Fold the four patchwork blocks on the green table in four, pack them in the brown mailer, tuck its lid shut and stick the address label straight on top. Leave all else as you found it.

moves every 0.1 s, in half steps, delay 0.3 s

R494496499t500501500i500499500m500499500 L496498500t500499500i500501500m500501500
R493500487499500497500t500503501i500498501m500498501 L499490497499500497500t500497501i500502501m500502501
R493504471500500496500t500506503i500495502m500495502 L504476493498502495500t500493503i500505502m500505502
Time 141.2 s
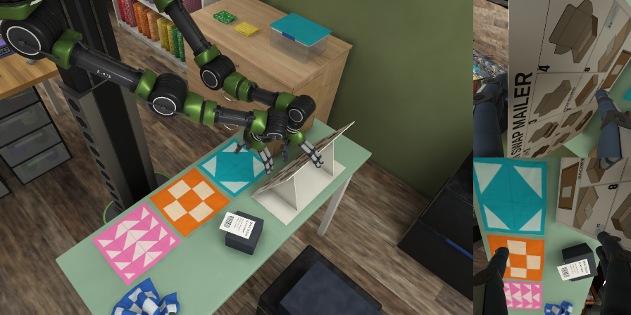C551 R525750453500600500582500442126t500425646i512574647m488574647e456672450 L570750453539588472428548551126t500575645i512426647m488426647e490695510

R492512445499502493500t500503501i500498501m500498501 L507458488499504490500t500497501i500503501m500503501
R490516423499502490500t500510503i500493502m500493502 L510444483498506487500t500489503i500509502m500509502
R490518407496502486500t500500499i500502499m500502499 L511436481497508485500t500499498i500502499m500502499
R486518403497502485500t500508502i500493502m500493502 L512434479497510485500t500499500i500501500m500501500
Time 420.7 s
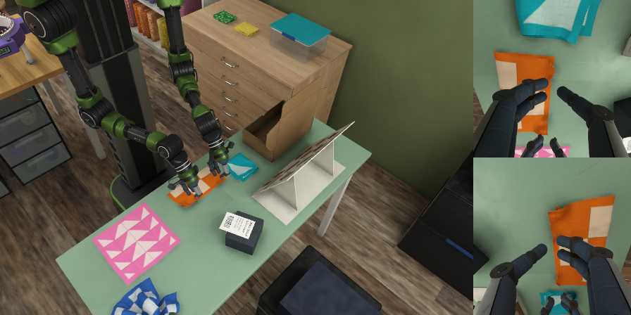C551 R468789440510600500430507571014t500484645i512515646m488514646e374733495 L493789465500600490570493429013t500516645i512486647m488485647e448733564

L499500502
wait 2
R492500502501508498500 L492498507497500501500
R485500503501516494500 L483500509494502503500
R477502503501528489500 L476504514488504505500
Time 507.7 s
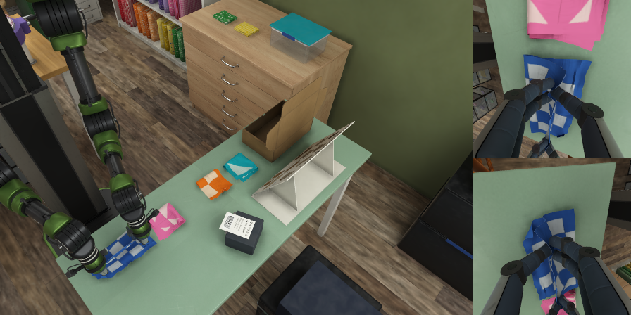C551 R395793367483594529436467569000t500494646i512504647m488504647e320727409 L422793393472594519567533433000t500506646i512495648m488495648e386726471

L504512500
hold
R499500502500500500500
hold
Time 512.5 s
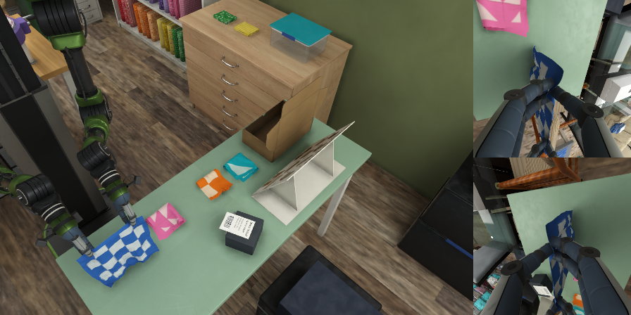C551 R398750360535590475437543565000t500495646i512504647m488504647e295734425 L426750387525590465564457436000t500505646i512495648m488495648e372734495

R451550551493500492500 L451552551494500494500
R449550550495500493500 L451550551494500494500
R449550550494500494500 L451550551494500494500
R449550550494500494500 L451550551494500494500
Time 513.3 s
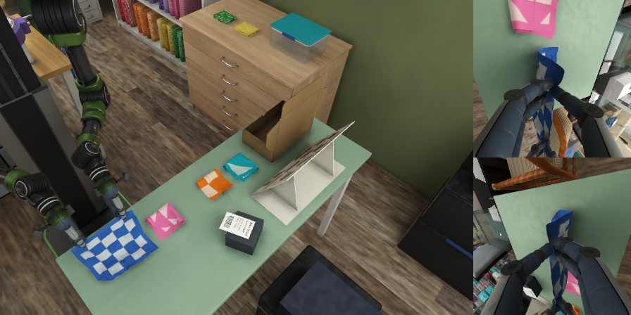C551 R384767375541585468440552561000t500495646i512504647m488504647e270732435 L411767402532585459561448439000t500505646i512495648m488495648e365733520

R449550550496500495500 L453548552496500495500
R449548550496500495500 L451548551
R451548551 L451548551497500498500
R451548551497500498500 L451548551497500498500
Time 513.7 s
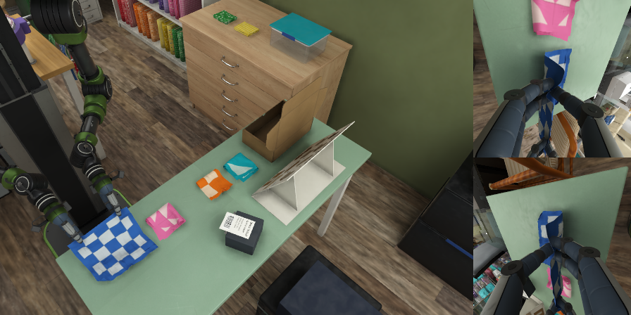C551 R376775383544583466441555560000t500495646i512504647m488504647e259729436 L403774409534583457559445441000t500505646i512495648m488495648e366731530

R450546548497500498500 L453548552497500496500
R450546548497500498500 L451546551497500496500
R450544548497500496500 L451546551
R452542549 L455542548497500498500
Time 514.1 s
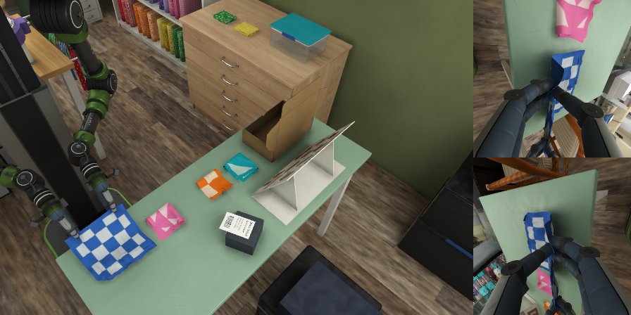C551 R368783391545582465442557559000t500495646i512504647m488504647e250726433 L395782417535582455558443442000t500505646i512495648m488495648e370729537

R457538545497500496500 L457538545
R463532537 L465530538
R470524529 L472524530
R480514519 L482516520
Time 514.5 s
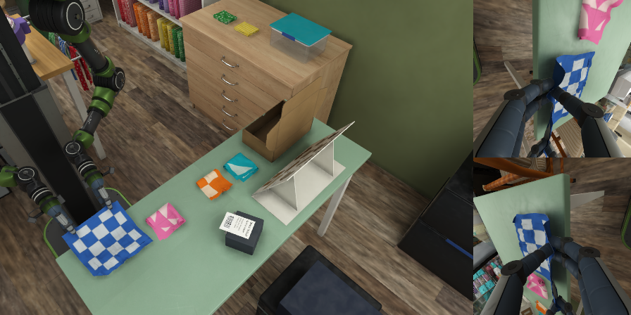C551 R361790399547581463443559558000t500495646i512504647m488504647e245723425 L388789425537581454557441443000t500505646i512495648m488495648e378727540

L490508510500500500500
hold
hold
hold
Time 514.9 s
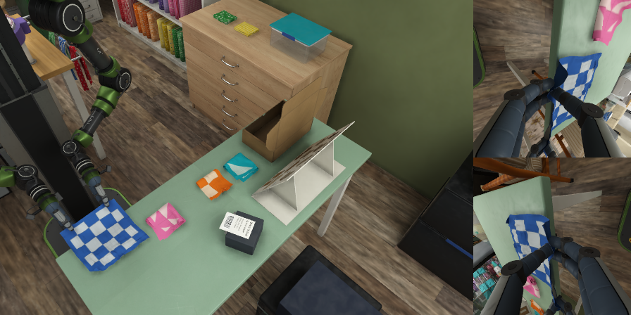C551 R356794404548580463444560557000t500495646i512504647m488504647e244722416 L383794430537580453557440443000t500505646i512495648m488495648e383726539

R503490495504500505500 L506490497505500503500
R509478489509502509500 L512478491511500509500
R518466480516502516500 L520466481516500516500
R526458473522502522500 L525458475521500521500
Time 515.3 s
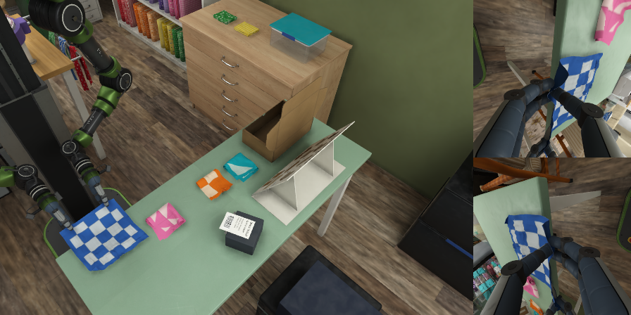C551 R355795404547580463444560557000t500495646i512504647m488504647e244722415 L382794431537580453557440443000t500505646i512495648m488495648e384726539

R532458467525502525500 L533460470523500524500
R538462464526502524500 L537464466525500525500
R542468462526502524500 L542470462527500526500
R544474458528500525500 L544476458527500526500
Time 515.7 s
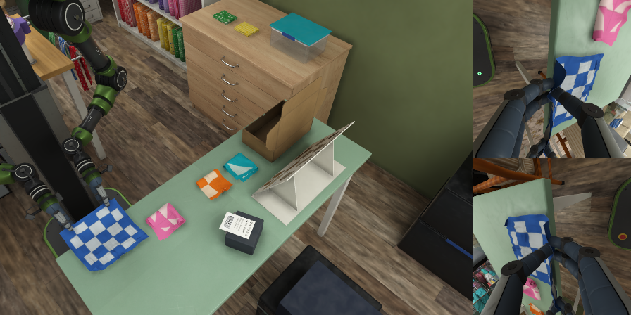C551 R357790401539587470440549563000t500495646i512504647m488504647e243722423 L385790428530587461562451438000t500505646i512495648m488495648e379726541

R547480457528500525500 L548480456527502526500
R548486456528500525500 L549486457527502526500
R549492457527500526500 L550492455527502526500
R549498457527500526500 L550498455527500526500
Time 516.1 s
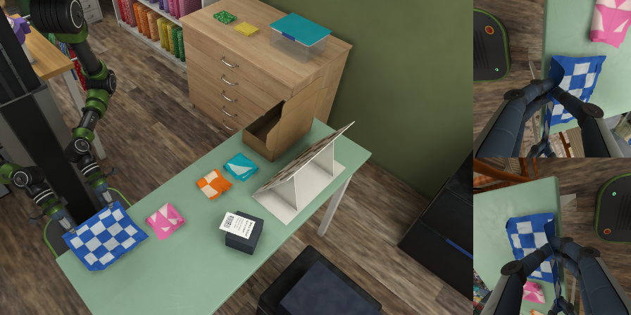C551 R363786396526595482435531570000t500495646i512504647m488504647e252726434 L391786422517595474568470433000t500505646i512495648m488495648e369729536

R548506456528500527500 L550506455527500526500
R549512454529500526500 L550514455527500526500
R548520456528500525500 L550520455527500526500
R548524456528500525500 L549526457527500526500
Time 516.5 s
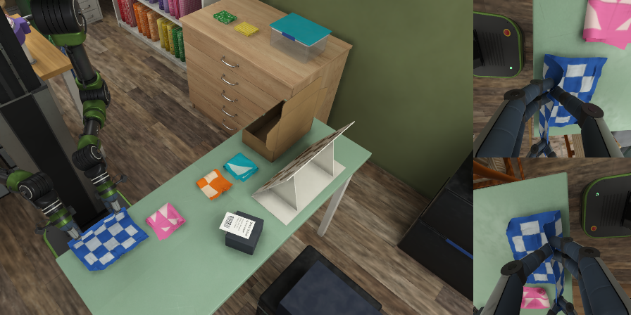C551 R371785389513599497432511573000t500495646i512504647m488504647e269732435 L398785416503599488570490430000t500506646i512495648m488495648e365733521

R545530461527502526500 L546530459527500526500
R542534462527502526500 L544536463527500526500
R540540465527500526500 L543540464527500526500
R537544466528500525500 L542544466525500525500
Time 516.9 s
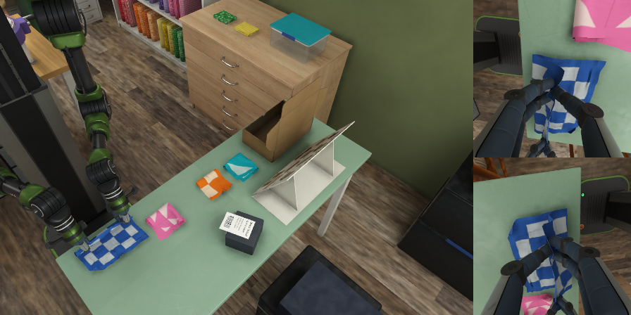C551 R378789383499599513432490573000t500495646i512504647m488504647e288734428 L406789409488599503570511430000t500506646i512495648m488495648e369734502

R535544467526500524500 L538544469523500524500
R531540469523500520500 L535540469522500522500
R527530472516500516500 L530530471516500516500
R524518474512500511500 L526518473512500511500
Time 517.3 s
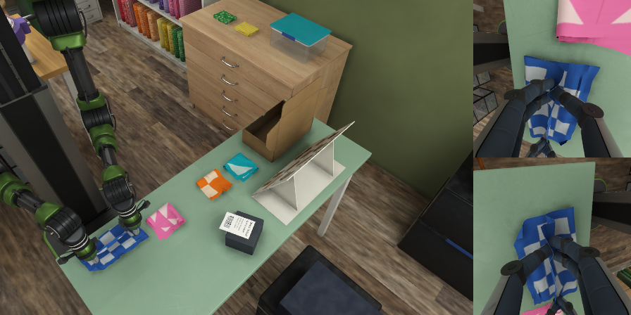C551 R385795377485595527436469570000t500495646i512503647m488504647e305732419 L412795403473595518567531433000t500506646i512495648m488495648e377732485

R516508484 L518508485
hold
R501500498 L503498499
hold
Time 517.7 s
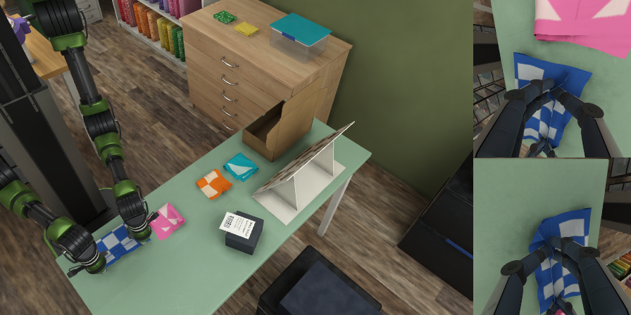C551 R389800373476590537439457566000t500494646i512503647m488504647e318728410 L417800398465590526563544436000t500506646i512495648m488495648e386726472

hold
hold
L506498494
R497496501 L511496488
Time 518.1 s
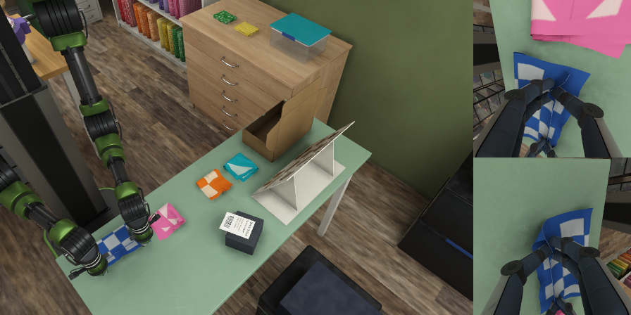C551 R390801372476590537439456566000t500494646i512503647m488504647e321727408 L418800398464589527563544436000t500506646i512495648m488495648e387725469

R496494503497500498500t500510494i500493496m500493496 L512496486497500496500t500490495i500510495m500508496
R496494503494500494500t500503497i500498498m500498498 L510498490494500494500t500497498i500504497m500503498
R496496503494500494500t500493499i500508499m500508499 L507498492491500491500t500507499i500493498m500493499
R495498502494500494500t500497500i500504500m500504500 L505496496491500491500t500502499i500498498m500499499
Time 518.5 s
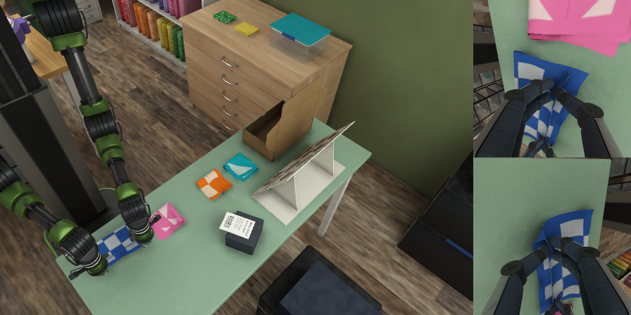C551 R390800372476590537439456566000t500494646i512503647m488504647e321727408 L419800396464589527563544436000t500506646i512495648m488495648e388725468

R496498500494500494500t500491500i500511500m500511500 L505496496491500491500t500510500i500490499m500492499
R497498498494500494500t500494500i500507500m500507500 L505498496490500492500t500505500i500495500m500496500
R495498488494500494500i500505500m500505500 L507498492490500490500t500506500i500494500m500494500
R491500479492500493500 L510498490488500489500t500503500m500496500
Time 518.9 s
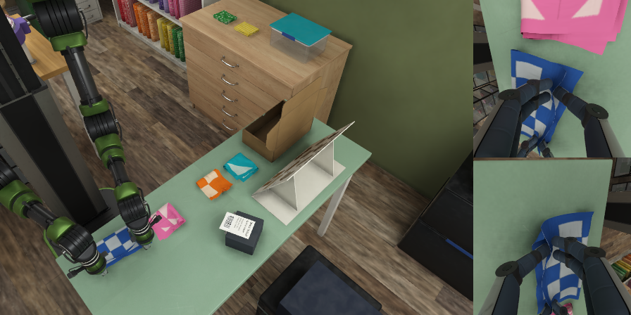C551 R390800372478591534438460567001t500490645i512508646m488508646e318728410 L420800395468592523565539435001t500509645i512492646m488491647e387725468

R489500471490500492500 L511498488486500488500
R489500466490500490500 L511498488486500488500
R493500464488500489500 L511498488486500488500
R497500464484500487500 L513496484488500489500
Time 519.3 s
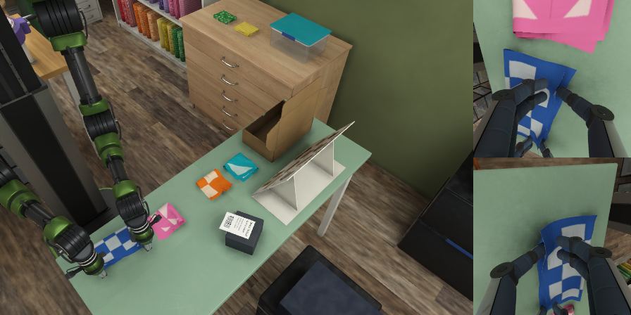C551 R389800370481593531437465569012t500485645i512514646m488514646e316729411 L422800393473595518567532433014t500516645i512485646m488485646e386726471

R500500463483500486500 L515498485490500490500
R501496466482500483500 L514494487490500490500
R503478474482500483500 L509480491489500487500m500501500
R503460486480500482500 L501464498485498485500
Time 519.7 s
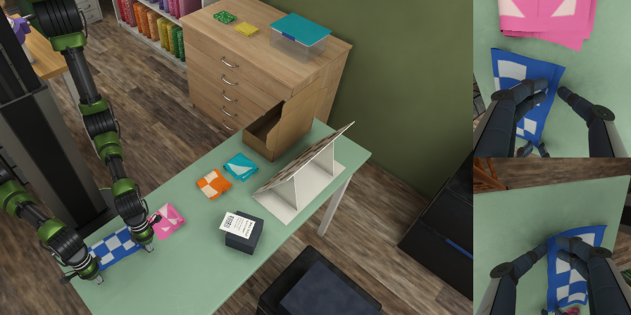C551 R388800364487596524435473571012t500485645i512514646m488514646e313730411 L424800391479597511569523431015t500517645i512485646m488484646e385727473

R499456513482502479500 L486458513480488482500
R494462540484504475500 L472462530476474482500
R487472559485504473500 L460470544473464483500t500496498i500502499m500502499
R485474567486504472500 L454474550472460484500t500499500i500499500m500499500
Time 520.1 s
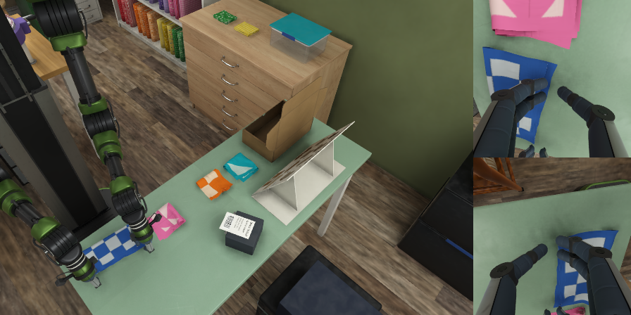C551 R389797359497599515433487573012t500485645i512514646m488514646e309731413 L426797389486599505570513430015t500517645i512485646m488485646e383728475

R485476572486504472500 L451476551472460484500t500497499i500502499m500502499
R485478567488504473500 L455478548474462485500t500493498i500505499m500506499
R489484549491502479500 L467484534481472489500t500489495i500509497m500509497
Lt500491496
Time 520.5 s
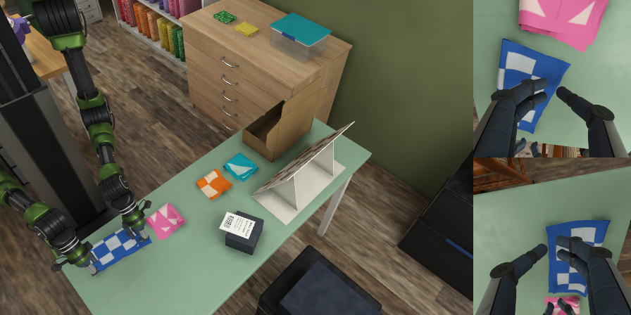C551 R388792368511599506434503575012t500485645i512514646m488514646e298734422 L420792395496599489583497444012t500515645i512485646m488486646e375733489

R499496511 Lt500506503i500496502m500496502
Lm500493503
L499500502500498500500
hold
